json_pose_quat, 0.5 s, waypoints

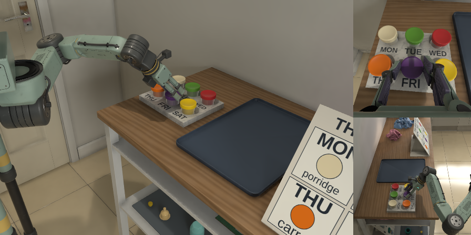R 693 114 74, 58 23 -78, 37 -93 0, 55. Base. Camera 293 -852 629, 33 77 -54, 92 -40 0
{"arm": {"position": [0.693, 0.114, 0.074], "rotation": [0.061, -0.927, -0.180, -0.322], "gripper": 0.055}, "base": [0.000, 0.000, 0.000]}

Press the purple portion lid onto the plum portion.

{"arm": {"position": [0.693, 0.114, 0.072], "rotation": [0.060, -0.928, -0.176, -0.323], "gripper": 0.065}}
